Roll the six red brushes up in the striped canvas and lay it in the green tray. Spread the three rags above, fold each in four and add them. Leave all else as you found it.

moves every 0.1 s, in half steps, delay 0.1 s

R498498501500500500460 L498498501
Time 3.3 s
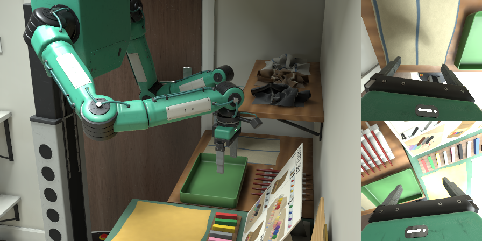C520 R531661581500600500459499409110e441613558 L538683715499600501458500409110e466662761

R493504504499500498460
R487514510497498495460
R479528516497496490460
R472540523495494487460
R478544531495492482476
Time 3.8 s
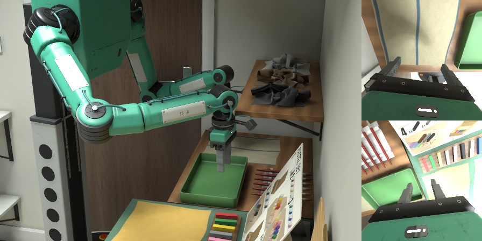C520 R527667584506600497461500408030e435617557 L538683715499600501458500409110e466662761

R495546540494492481500
R510544545493492479500
R519540549493492479500
R524536551494492481500
R524536551494492481500
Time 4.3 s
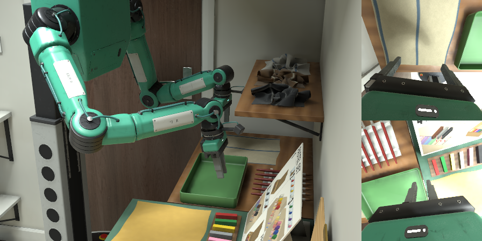C520 R530679596524597492468500405026e432625561 L538683715499600501458500409110e466662761

R525536548494492481500
R523536549494490481500
R520532544495492482500
R515522535497494486500e505512518
R509512520497496490500
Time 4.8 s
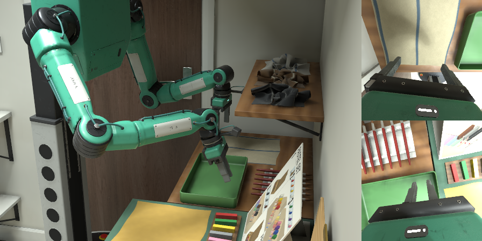C520 R535688608539591490475500403026e433631567 L538683715499600501458500409110e466662761

hold
R498500501
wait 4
R496496500
hold
hold
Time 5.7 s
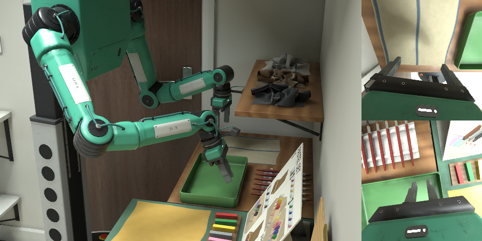C520 R536688609541591490476500403026e433631567 L538683715499600501458500409110e465661761

hold
R497498499
R495498499 L498498497 B500500502
R493498495500502500500 L499498494500502500500 B501499503
R492498493 L498498492 B501499505
R490500490500504500500 L499498489500502500500 B501499507
R486500487500504500500 L499498487500504500500 B501499509
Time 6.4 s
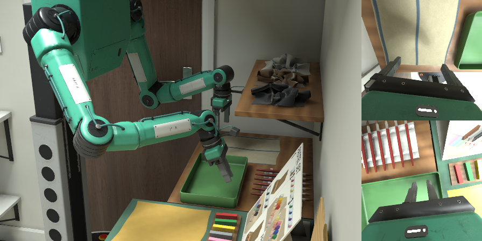C520 R536688609541591490476500403026e434631567 L538683714499600501458500409110e465661760

R483498487500504500500 L499498487 B502498510
R481498483500504500500 L500498484499504498500 B502497511
R480498481500506500500 L501498481499506498500 B502497512
R478498478500506500500 L499498478500508500500 B503497514
R475498477500506500500 L498498476500506500500 B503497516
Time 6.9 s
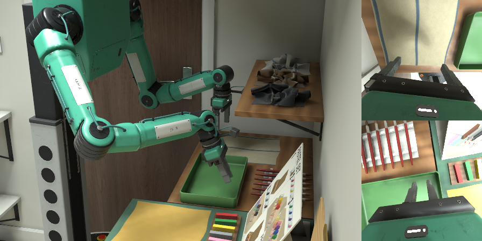C520 R535688608541591490475500403026e435631563 L538683714500600501458500409110e465661759

R475498477500506500500 L500500477500506500500 B503497517
R472498475500508500500 L501498474500508500500 B503497518
R469498474500508500500 L500496472500508500500 B504497520
R470498471500508500500 L499498470500508500500 B504496521
R469498469500510500500e475494477 L498500469500510500500 B504496521
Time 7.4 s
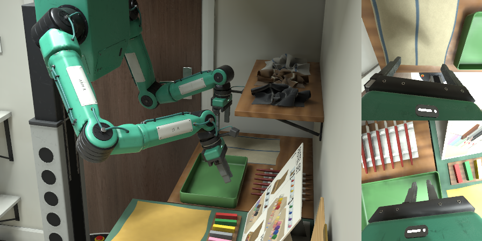C520 R535688608541591490476500403026e438630559 L538683714499600501458500409110e464661758

R466498469500510500500e473492476 L500498468500510500500 B504496522
R464498470500510500500e472494479 L499498466500508500500 B504496523
R464498470500510500500 L500498468499508498500 B504495524
R465500467500510500500 L501498465499510498500 B504495524
R464500465500510500500 L500496463500510500500 B505496524
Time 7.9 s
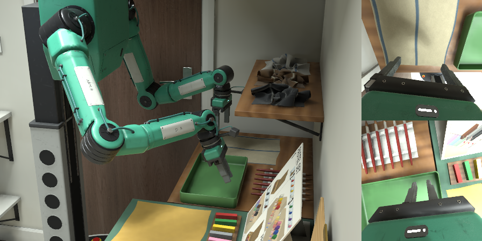C520 R535688608541591490475500403026e442629553 L538683714500600501458501409110e463661756

R464498465500510500500 L500498463500510500500 B505496525
R462498466500510500500 L501500465500510500500 B505495525
R462498466500510500500 L501498465500510500500 B504495525
R461498465500510500500 L500498463500510500500 B504495525
R462498466500510500500 L499498462500512500500 B505495525
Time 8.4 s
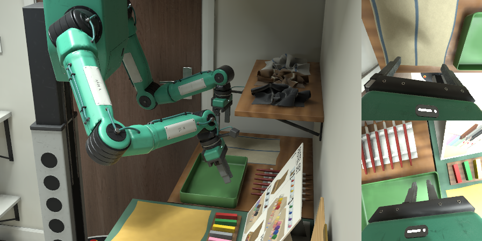C520 R535688607541591490475500403026e447626547 L538683713499600501458501409110e462660754

R463498468500510500500 L500498463499510498500 B505495525
R465500467498510501500e474482475 L501498465499510498500 B505496525
R463498468497510499500 L500500468500510500500 B504496524
R463498468499510498500 L500498468498510501500 B504496523
R464498470500510500500 L500498468498510501500 B504496523
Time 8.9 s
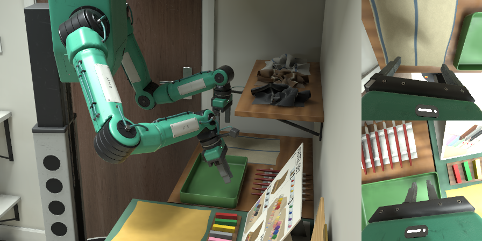C520 R535688607541590489475500403026e454622542 L538683713499600501457500410110e461660752

R467498470500508500500 L500498468500508500500 B504496523
R469500474500508500500 L499500470500508500500 B504496521
R471498473500508500500 L500498472499508498500 B504496520
R470496476500508500500 L499498473499508498500 B504496519
R473496476500508500500 L500498475500508500500 B503496518
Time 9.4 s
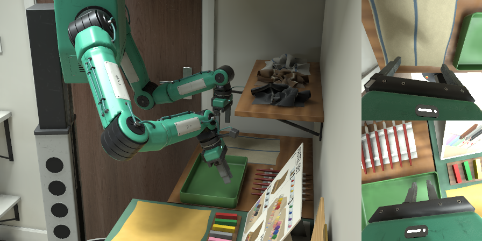C520 R535688607541591490475500403026e460618538 L538683713500600501457500410110e460659750

R474500478500506500500 L499498478500506500500 B503497517
R476498479500506500500 L500498479500506500500 B503497516
R478498482498506501500 L499498482500506500500 B503497514
R481498483498506501500 L500498484500506500500 B502498512
R482498485500504500500 L498498485 B502498511
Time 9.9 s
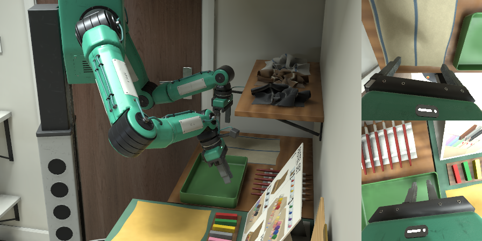C520 R535688606541591489475500403026e465615536 L539683713499600501457501410110e460658749

R482498489500504500500 L498498488499504498500 B502498510
R486498492 L497498490 B501498508
R491498492500502500500 L498500492500502500500 B501499506
R493496495 L497498495500502500500 B501499505
R495498499 L498498497
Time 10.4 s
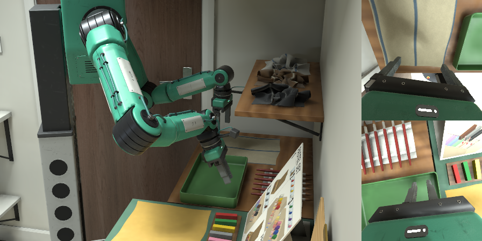C520 R535688606541591490475500403026e468613535 L538683712500600501457501410110e459658748

B500500501
R496498500
hold
hold
hold
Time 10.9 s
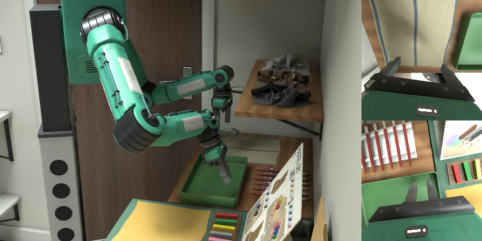C520 R535688606541591490475500403026e468613535 L538683712500600501457501410110e459658748

Re495508503
Re479526507
Re464542514
Re457550518
Re456552523
Re451558528
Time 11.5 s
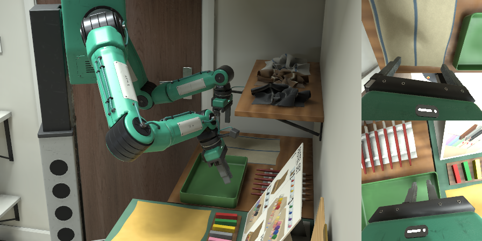C520 R535688607541591490475500403026e459623538 L538683712500600501457501410110e459658748

Re450558533
Re449560540
Re449562548
Re447564556
Re448562562
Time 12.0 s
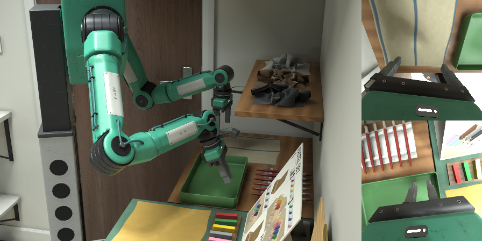C520 R535688607540591490475500403026e445638549 L538683712500600501457501410110e459658748

Re450562570
Re451560576
R496500500e461548568
Re481526539
R498498501
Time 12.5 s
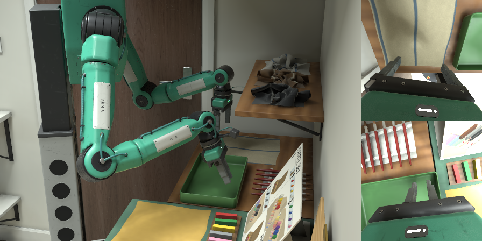C520 R535688606540591490475500403026e434651564 L538683712500600501457501410110e459658748

hold
hold
hold
hold
L498498504500504500500
L498500508500512500500e497500499
